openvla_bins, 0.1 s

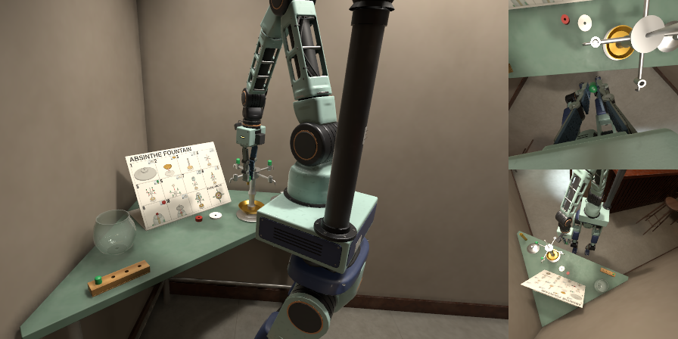R -21 20 1118, -6 94 35, 60 -24 76, 16. Base. Camera 658, 5 -94 -35

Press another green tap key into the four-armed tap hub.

143 119 137 128 140 132 0 128 128 128
